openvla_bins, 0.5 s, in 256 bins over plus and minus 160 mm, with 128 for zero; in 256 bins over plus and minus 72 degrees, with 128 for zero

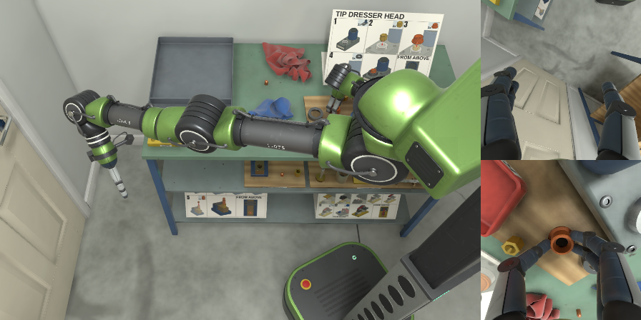R 375 -208 1691, -1 54 84, -59 68 -44, 28, tips 0 -23 145, 12 22 146, -12 23 146. L -361 37 1243, 0 52 85, 47 75 -46, 126, tips 0 75 145, 12 -74 147, -12 -74 147. Base. Camera 1369, 0 -52 -85

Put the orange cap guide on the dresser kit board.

128 128 129 128 129 129 28 128 122 129 128 132 129 128 135 130 128 128 128 128 128 128 255 128 128 128 128 128 128 128 128 128 128 128 128
